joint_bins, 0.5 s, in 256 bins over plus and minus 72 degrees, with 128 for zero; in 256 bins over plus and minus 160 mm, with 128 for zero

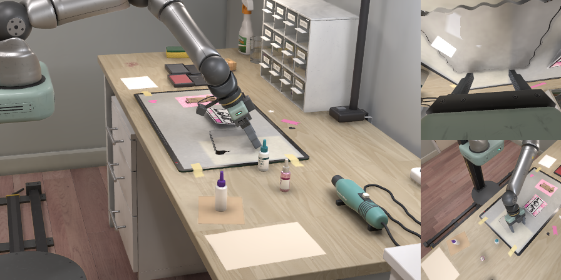R joints -15 77 -61 93 -68 -52 99, 658 -244 19, 50 -8 -86, 16 99 0, 80. Torso joints 515. Camera 18 -1928 742, 27 89 -38, 96 -28 2

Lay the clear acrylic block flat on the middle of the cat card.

123 124 127 154 140 116 99 186 127
